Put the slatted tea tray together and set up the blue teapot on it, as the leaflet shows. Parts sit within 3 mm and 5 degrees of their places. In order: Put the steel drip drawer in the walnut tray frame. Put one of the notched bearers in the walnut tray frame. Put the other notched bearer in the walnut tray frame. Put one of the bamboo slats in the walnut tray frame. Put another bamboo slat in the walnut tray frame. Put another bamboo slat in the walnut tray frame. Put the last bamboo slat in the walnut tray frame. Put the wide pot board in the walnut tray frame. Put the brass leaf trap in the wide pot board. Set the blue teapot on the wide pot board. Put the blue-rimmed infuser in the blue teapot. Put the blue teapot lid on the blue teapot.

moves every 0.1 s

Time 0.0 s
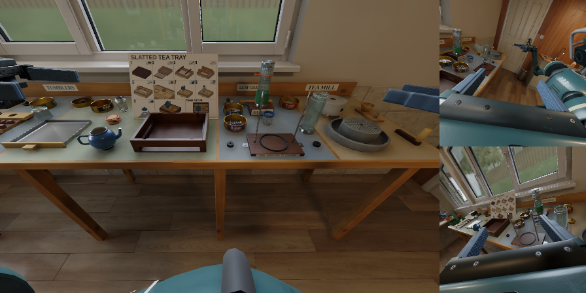C539 R582527325443506582582512556110e619583234 L432520314599510512513487402110e377576265 E505539

hold
R500498500 L500498500
R500492500e500492500 L500492500e500492500
R500485500e499485500 L500485500e500485500
R500479500e500479500 L500479500e500479500
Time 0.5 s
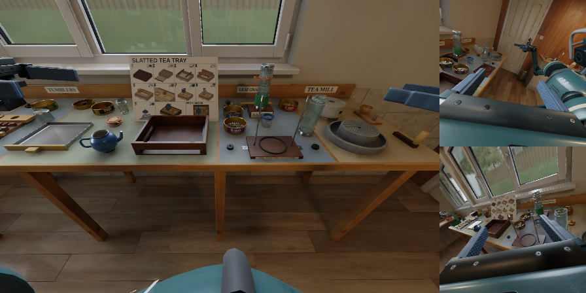C539 R582526325443506582582512556110e619584235 L432519314599510512513487402110e377577265 E505539

R500475500e502475501 L500475500e499475501
R500475500e502475501 L500475500e499475501
R500477500e501477501 L500477500e499477501
R500479500e500480500 L500479500e500480500
R500479500e500480500 L500479500e500479500
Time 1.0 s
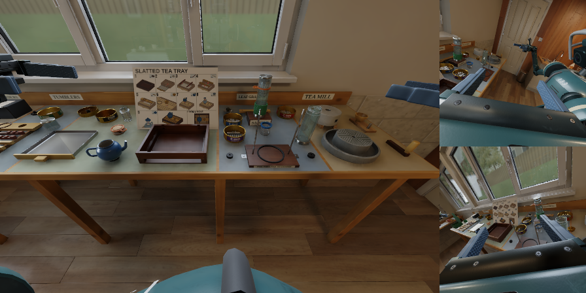C539 R582525325443506582582512556110e620583235 L432518314599510512513487402110e376575265 E505539

R500480500e500480500 L500480500e500480500
R500481500e500481500 L500481500e500481500
R500482500e499482500 L500482500e500482500
R500482500e499482499 L500482500e501482499
R500486500e496485498 L500486500e502485498
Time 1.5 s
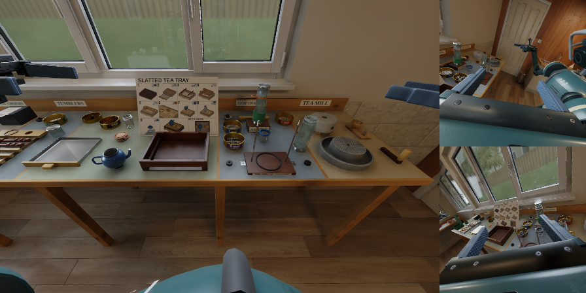C539 R582525325443506582582512556110e620583235 L432519314599510512513487402110e376576265 E505539

Re497493498
R500499500 L500499500
hold
hold
hold
hold
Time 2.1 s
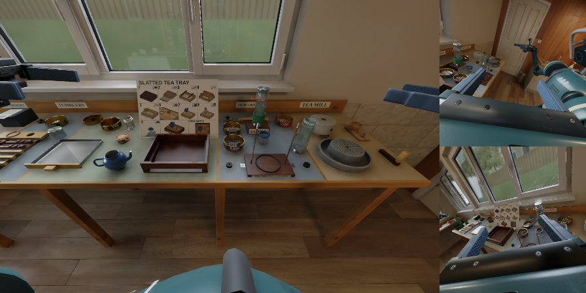C539 R582526325443506582582512556110e619583235 L432520314599510512513487402110e377576265 E505539

B499502500
R500500500 B498505501
B497510502
B495515503
B493519504
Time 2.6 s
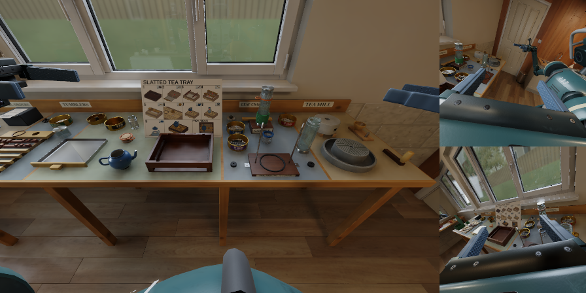C539 R582527325443506582582512556110e620583234 L432520314599510512513487402110e378576265 E505539

B492523504
B491527505
B490530506
B488532506
B488534506
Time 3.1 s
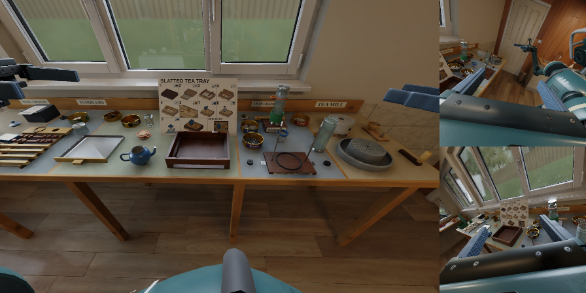C539 R582527325443506582582512556110e621583235 L432520314599510512513487402110e379576266 E505539

B487535507
B487536507
B487537507
B487537507
B487536507
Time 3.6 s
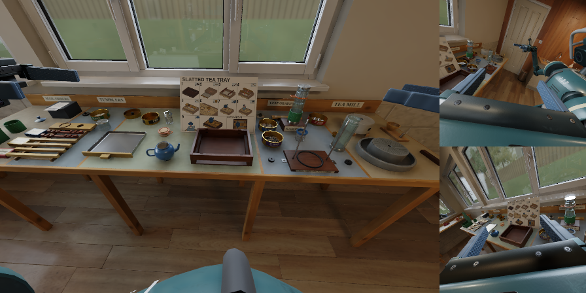C539 R582526325443506582582512556110e619583234 L432520314599510512513487402110e377576265 E505539

B488535507
B489533506
B489530505
B490527505
B491524505
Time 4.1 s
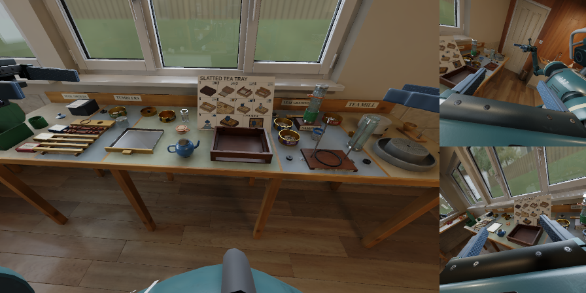C539 R582526325443506582582512556110e619583235 L432520314599510512513487402110e377576265 E505539

B493521504
B495517503
B496512502
B497508502
hold
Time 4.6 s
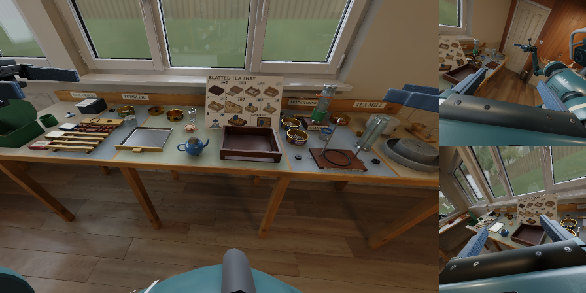C539 R582526325443506582582512556110e619583235 L432520314599510512513487402110e377576265 E505539

hold
hold
hold
hold
hold
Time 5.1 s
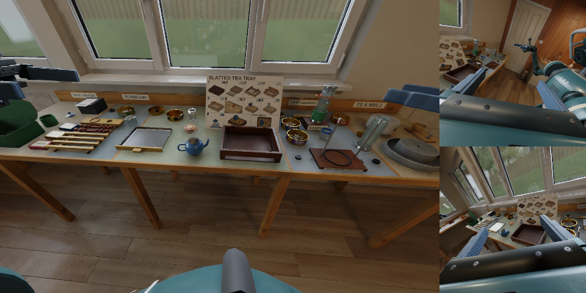C539 R582526325443506582582512556110e619583235 L432520314599510512513487402110e377576265 E505539

hold
hold
E492500
E482500
E478500
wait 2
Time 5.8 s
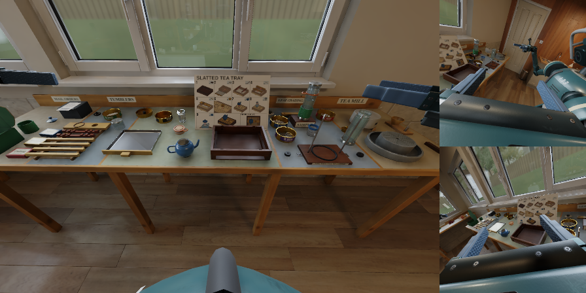C539 R576526330438506578578512561110e618583243 L427520310598510518519487403110e375576257 E501539

hold
hold
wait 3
L496509508499496502460
L492519518497492504460
L488527526495489505460
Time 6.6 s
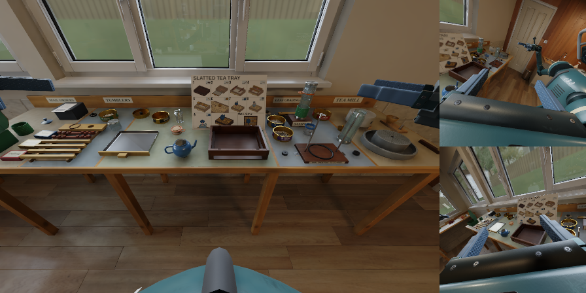C539 R574526331437506577577512562110e618583245 L424524312596513525527486405096e374576253 E500539

L485533532494486506464
L483537534494484507500
L483538534494484507500
L482537535494484507500
L482537535494484507500
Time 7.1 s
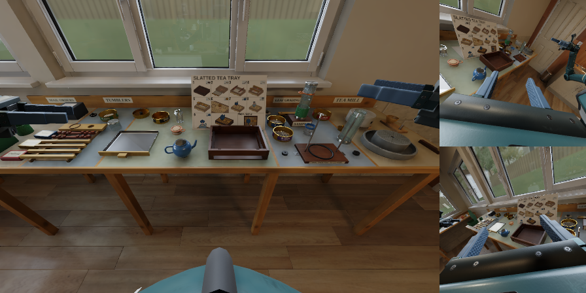C539 R574526331437506577577512562110e618583245 L416541329585526546551481416060e374578248 E500539

L482537534494484507500
L481537534494484507500
L481537534494484508500
L481537533494484508500
L481537533494484507500e501499507
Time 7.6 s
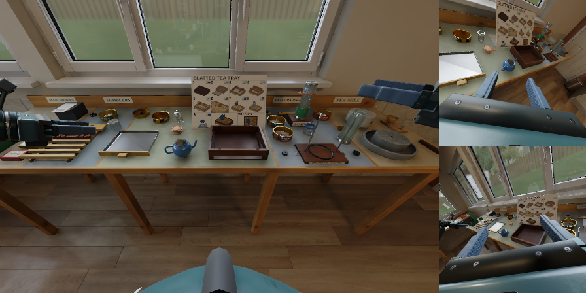C539 R574526331437506577577512562110e618583245 L405564349561545565578482440060e372576248 E500539

L481537533494484507500e503501511
L481536533494484507500e504501514
L480536533494483507500e506502516
L480537532494483507500e509504519
L481537531494484507500
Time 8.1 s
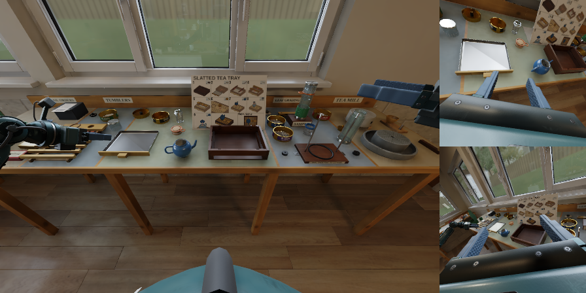C539 R574527331437506577577512562110e618583245 L395585367532560573594488468060e375577256 E500539

L481537531494484506500
L482537529495485506500
L484537527495486506500
L486536523496488505500
L490532517497491504500
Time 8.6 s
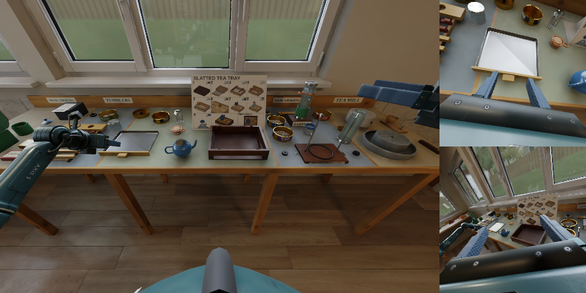C539 R574527331437506577577512562110e618583245 L385605382506569572600498494060e384581269 E500539

L494527511498494502500
L498516506499497501500
L500505502
hold
hold
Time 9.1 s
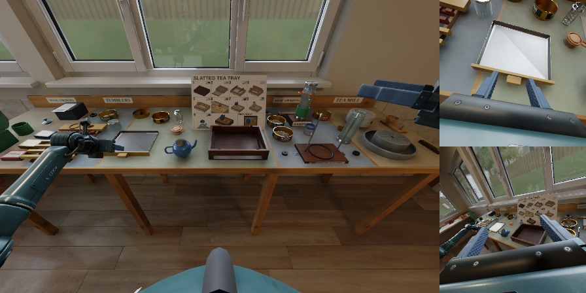C539 R574527331437506577577512562110e618583245 L384613385500571571600500500060e387582272 E500539

hold
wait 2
L503510501
L506520502
L506524503500501500500
L504521504
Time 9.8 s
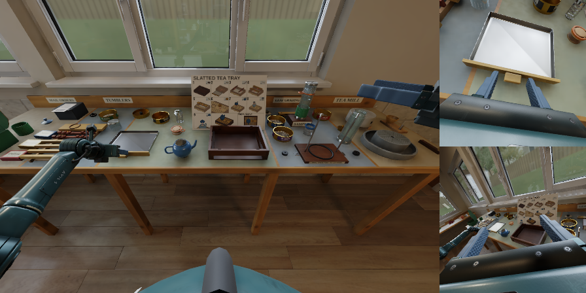C539 R574527331437506577577512562110e618583245 L386621386501571571600500499060e389584272 E500539

L502519504
L501516505
L500510506
L500504507
hold
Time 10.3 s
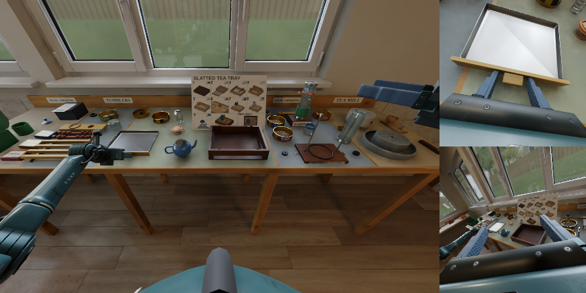C539 R574527331437506577577512562110e618583245 L386627390501571571600500499060e393585275 E500539

hold
L500500500
L500500500500500500460
L500500500500500500460
L500500500500500500460
L500500500500500500460
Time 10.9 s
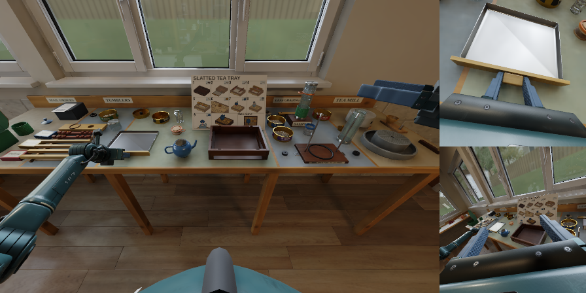C539 R574527331437506577577512562110e618583245 L386627389501571571600500499040e393585275 E500539

L500500500500500500490
L500500500500500500490
L500500500500500500490
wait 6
L500499500
L500498500
L500494500
L500489500
L500480501
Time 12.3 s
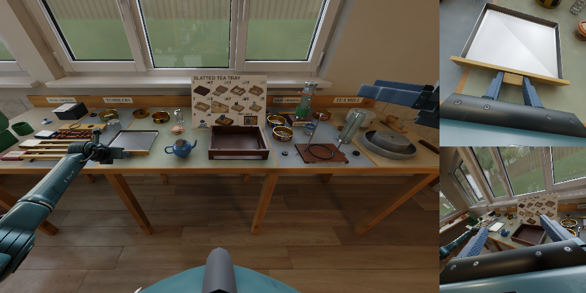C539 R574527331437506577577512562110e618583244 L386625389501571570600500499040e392585275 E500539

L501473500
L503468499502500500500e494496498
L506467497e495497498
L511466495
L517466493
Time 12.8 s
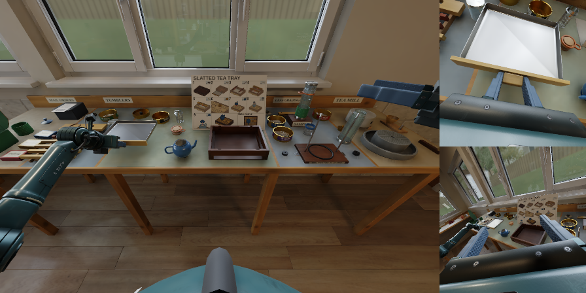C539 R574527331437506577577512562110e618583244 L389608388501571571600500499040e389582275 E500539

L525470490
L532475486
L540483483
L545489481
L549495479
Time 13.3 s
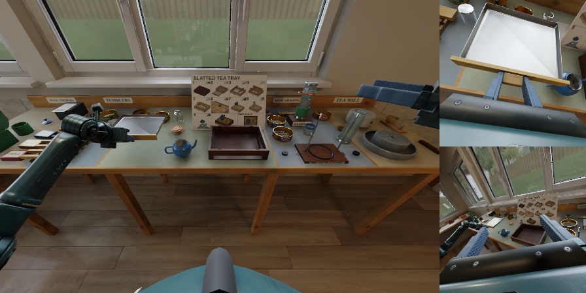C539 R574527331437506577577512562110e618583245 L407596380500570571600500499040e388583272 E500539

L551499478
L551500478
L551500478
L551500478500500500500
L551500478
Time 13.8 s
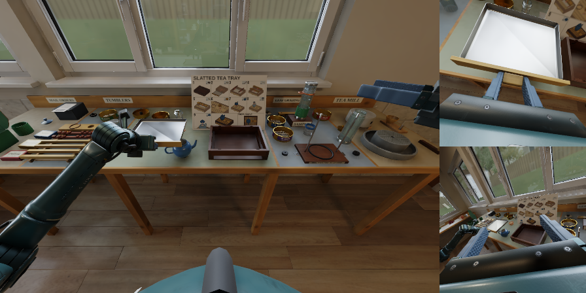C539 R574527331437506577577512562110e618583245 L432596368500570571600500499040e395589273 E500539

L551500478
L551499478e517504512
L551499478e511493518
L550500478e510487522
L550500478500500499500e513485525
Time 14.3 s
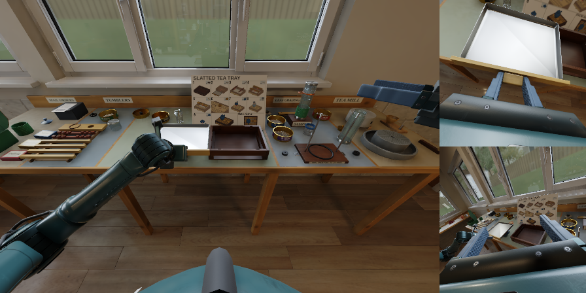C539 R574527331437506577577512562110e618583245 L463596354500571571600501500040e404589281 E500539

L551500478e519484527
L551500478e524482528
L551499478e529481529
L550499478e533479528
L550500478e537477526
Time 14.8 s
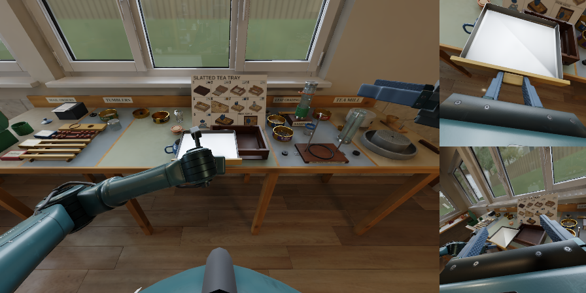C539 R574526331437506577577512562110e618583245 L491596342500571571600500500040e419579297 E500539

L548504479e539477522
L546508480e539477518
L541515482e537478514
L535521485e532480510
L527527488e528487505
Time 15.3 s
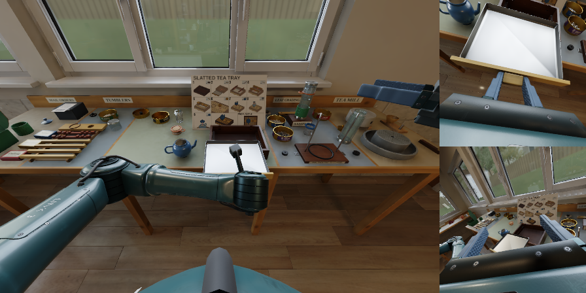C539 R574526331437506577577512562110e618583245 L514603331500571571600500500040e439567306 E500539

L520531491e522492502
L513533494e517492502
L507532496e514491502
L503529498e511493501
L502524499e509496500
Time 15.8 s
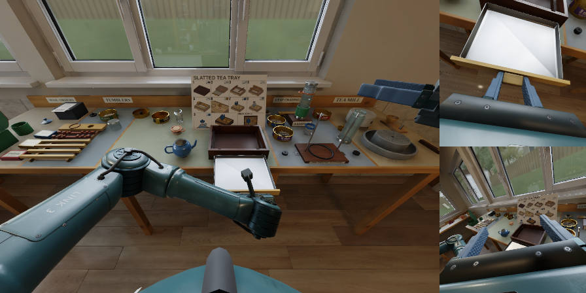C539 R574526331437506577577512562110e618583245 L521620329500570571600500500040e449563306 E500539

L500514499500499500500e504498500
L500504499
hold
hold
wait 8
L497499503502502500500
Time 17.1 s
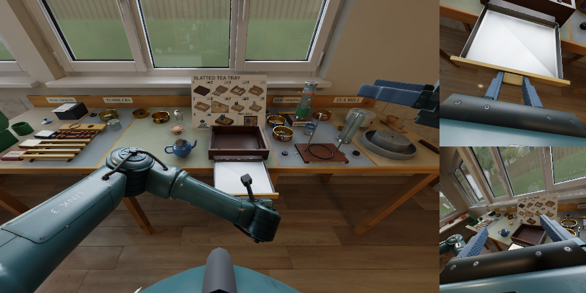C539 R574526331437506577577512562110e618583245 L521624328500571570600500500040e450563306 E500539

L494498506503503500500
L495498510
L499499513
L501499515
L501499516
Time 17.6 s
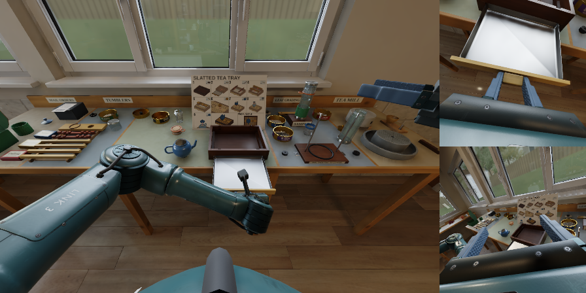C539 R574526331437506577577512562110e618583245 L519624334501570572600500498040e448561307 E500539

L500499523
L500500531
L500500538
L501499541
L501499542e505496500
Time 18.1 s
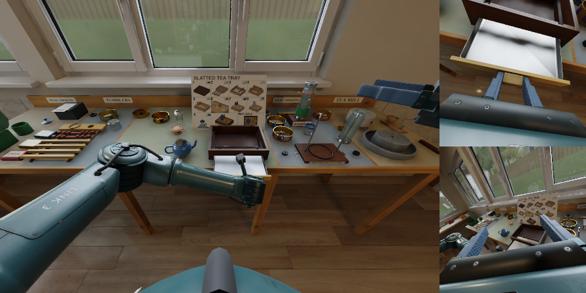C539 R574526331437506577577512562110e618583245 L519624352501570572600500498040e448560307 E500539

L501500542e508496500
L500500542
L500500539
L500500532
L501500523
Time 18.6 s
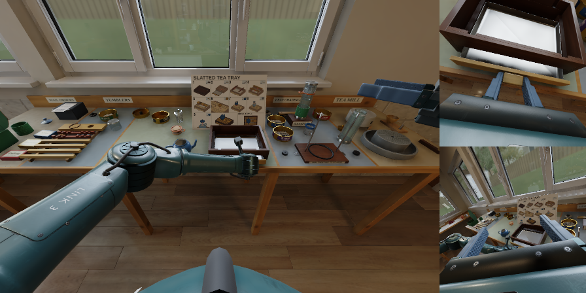C539 R574526331437506577577512562110e618583245 L520623373501570572600501498040e453560307 E500539

L501500517
L500500513501500499500
L500500507
L500500503
hold
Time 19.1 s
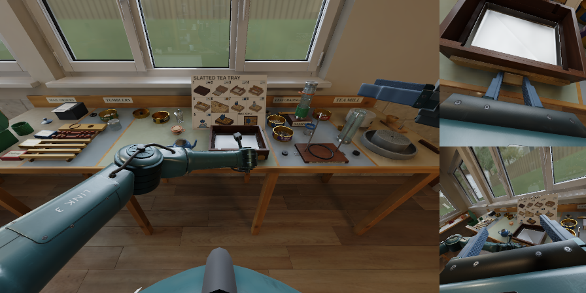C539 R574526331437506577577512562110e618583245 L520623379501570572600500498040e456560306 E500539

hold
hold
hold
L500501501500500500516
hold
hold
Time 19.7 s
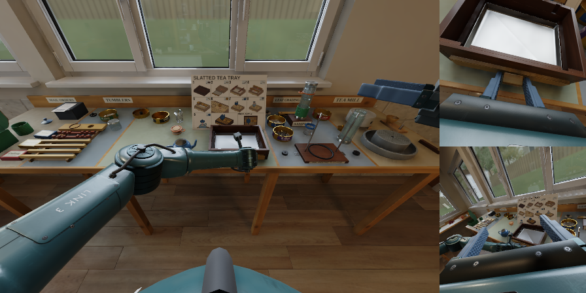C539 R574526331437506577577512562110e618583245 L520623379502570572600500498049e456560306 E500539

hold
hold
hold
L499499498
L499497492
L497490489
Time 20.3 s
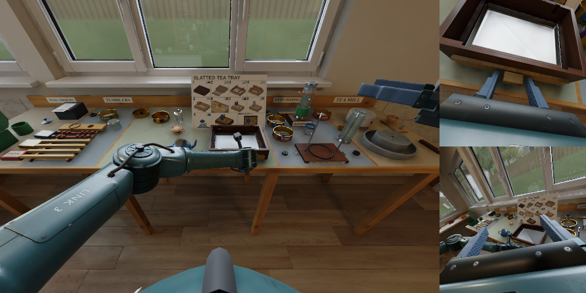C539 R574526331437506577577512562110e618583245 L520623377502569572600500498056e455560306 E500539

L492479491500501500500
L486471491
L479469488500501500500
L472469485500502500500e460474505
L468469483500502500500e457473502
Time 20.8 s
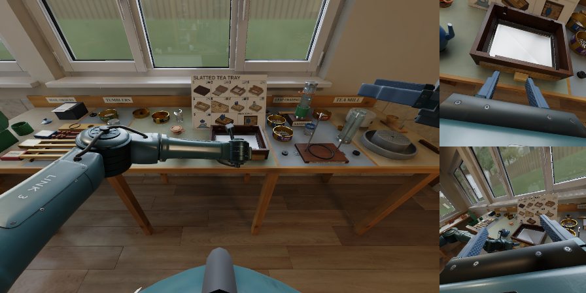C539 R574526331437506577577512562110e618583245 L511608371503569572600500496056e439550310 E500539

L465469481500502500500e455477498
L463469479500502500500
L461469479500502501500
L461470479500502501500
L461470479500502500500
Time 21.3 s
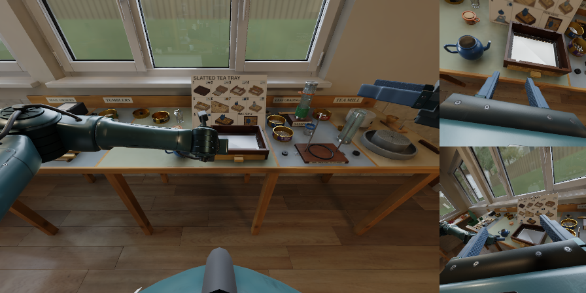C539 R574526331437506577577512562110e618583245 L490592360506569573600500492056e414538306 E500539

L461470479500502500500e455481479
L460470479500502500500e457481475
L461470479500503500500e456482470
L461469479501503500500
L461469479
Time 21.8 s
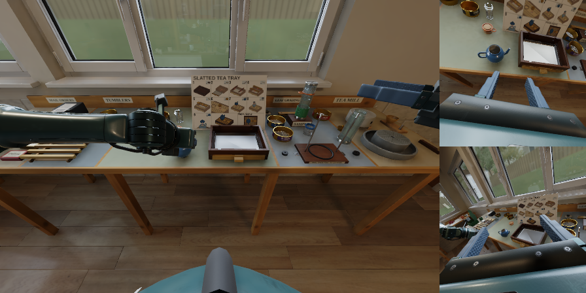C539 R574527331437506577577512562110e618583245 L469575349510568573599500487056e390529291 E500539

L461470479500502500500
L461470479500503500500
L462471479
L464472480500502501500
L470476484500502501500
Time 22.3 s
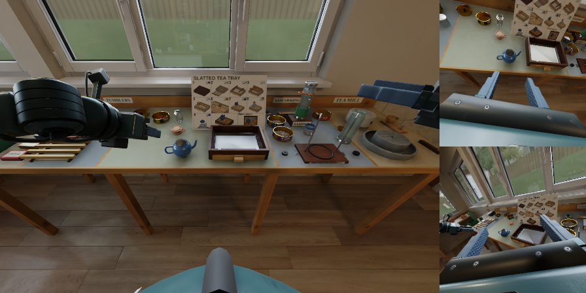C539 R574527331437506577577512562110e618583245 L450560338513567573599500483056e371528267 E500539

L477482488500501500500
L486489493500501500500
L494496498
hold
hold
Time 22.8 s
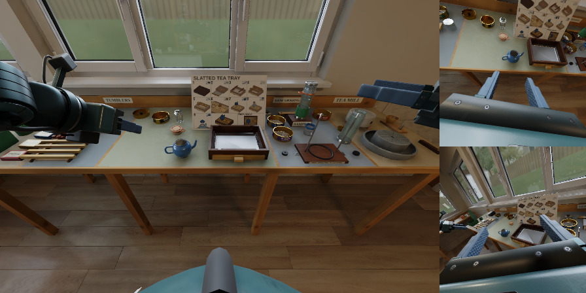C539 R574527331437506577577512562110e618583245 L441553334514567573598500481056e367530259 E500539

hold
B502501502
B507503508
B515507518
B523512527
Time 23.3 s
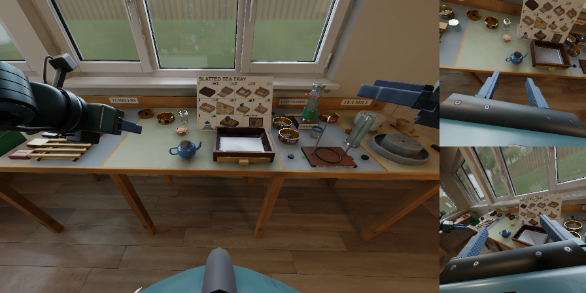C539 R574527331437506577577512562110e618583242 L441553334514567573598500481056e368530259 E500539

L499501501 B531516536
B537520544
B543523551
B548526557
B552529562
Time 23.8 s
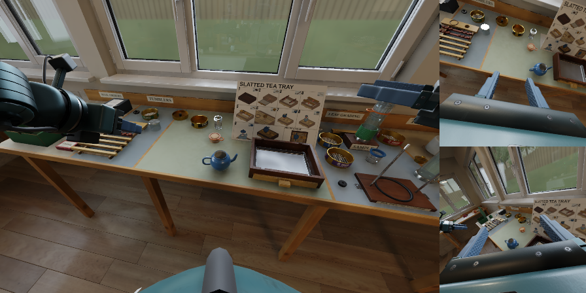C539 R574527331437506577577512562110e620583239 L441553334514567573598500481056e370530259 E500539

B555531566
B558533570
B560534572
B560534573
B560534572
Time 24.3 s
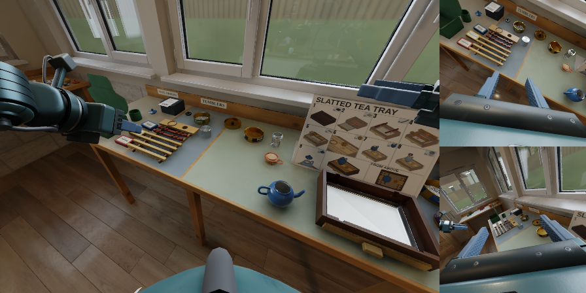C539 R574527331437506577577512562110e620583238 L441554334514567573598500481056e370530259 E500539

B559534571
B556532568
B552529563
B548527558
B544524552
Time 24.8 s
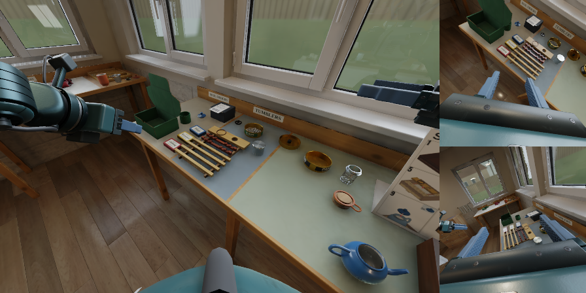C539 R574527331437506577577512562110e619583240 L441554334514567573598500481056e369530259 E500539

B538520545
B532516538
B524513529
B517509520
B509505511
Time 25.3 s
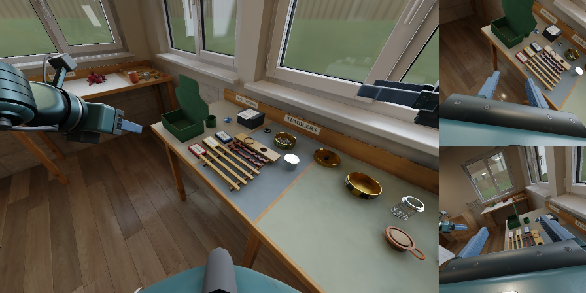C539 R574527331437506577577512562110e619583243 L441554334514567573598500481056e368530259 E500539

hold
hold
hold
hold
hold
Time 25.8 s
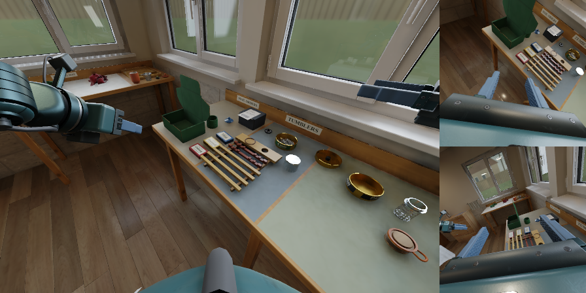C539 R574527331437506577577512562110e618583244 L441554334514567573598500481056e367530259 E500539

R494510507498500498460
R487520515496499495460
R481529522494499493460
R478536525492499492460
R476539527492499491460
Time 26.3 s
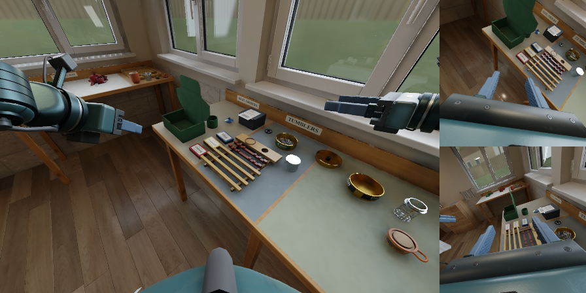C539 R565541342437521575577510563074e620579247 L441553334514567573598500481056e367530259 E500539

R475539528492499491460
R475540528492499491460
R475540528492499491467
R475539528492499490500
R475539529492499490500
